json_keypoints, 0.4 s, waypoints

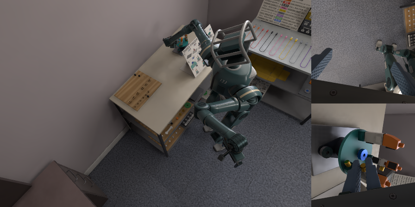R 99 -756 152, -64 -47 -61, -33 -55 77, 11. L 314 474 459, 0 0 -100, 0 -100 0, 110. Base. Camera 632 667 1548, -5 -52 -85, -93 34 -15
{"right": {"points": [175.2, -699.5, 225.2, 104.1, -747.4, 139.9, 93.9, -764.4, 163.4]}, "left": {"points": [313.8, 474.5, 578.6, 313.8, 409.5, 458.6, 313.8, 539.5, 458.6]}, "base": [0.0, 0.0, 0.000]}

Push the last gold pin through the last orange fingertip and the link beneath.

{"right": {"points": [165.8, -694.0, 225.8, 94.5, -742.9, 141.4, 85.4, -757.6, 161.9]}, "left": {"points": [313.6, 474.4, 578.7, 313.6, 409.4, 458.7, 313.6, 539.4, 458.7]}, "base": [-0.2, -0.1, 0.000]}
